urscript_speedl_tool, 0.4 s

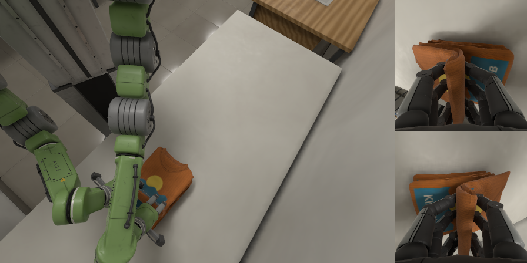R -176 716 57, 31 92 25, 57 -38 73, 3, tips 18 -6 146, 18 13 147, -18 12 147, -18 -7 147. L -97 716 -9, 19 92 34, -62 38 -69, 3, tips 19 3 146, 18 -16 146, -18 -15 147, -18 4 146. Base. Camera 1622, 7 93 36, 100 -8 0

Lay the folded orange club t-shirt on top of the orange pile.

speedl(in_tool([0.003, -0.040, 0.015, -0.10, 0.01, 0.00]), a=5) # right
rq_move(255) # right
set_thumb([0.000, 0.000, 0.000]) # right
set_index([0.000, 0.000, 0.000]) # right
set_middle([0.000, 0.000, 0.000]) # right
set_ring([0.000, 0.000, 0.000]) # right
speedl(in_tool([0.001, 0.040, 0.018, 0.09, 0.01, 0.01]), a=5) # left
rq_move(255) # left
set_thumb([0.000, 0.000, 0.000]) # left
set_index([0.000, 0.000, 0.000]) # left
set_middle([0.000, 0.000, 0.000]) # left
set_ring([0.000, 0.000, 0.000]) # left
set_base([0.000, 0.000, 0.000])
